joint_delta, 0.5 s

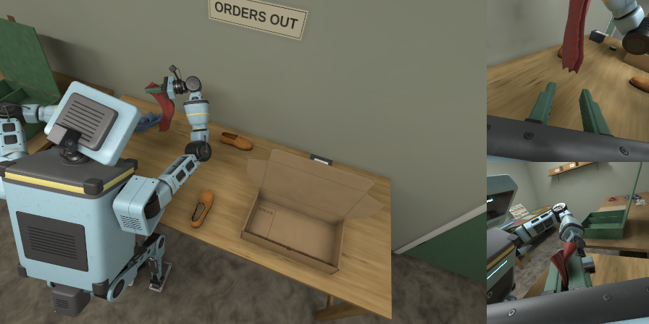R joints 111 20 -28 68 129 -90 -46, 555 -85 391, -31 95 -10, 95 31 1, 4. L joints 140 46 -117 117 -135 -6 -131, 523 19 169, 29 -92 -25, -95 -30 0, 35. Torso joints 320. Base. Camera -269 -641 1071, 60 6 -79, 19 -98 6

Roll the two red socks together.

R500500500500500500499496 L413402604438507575489531
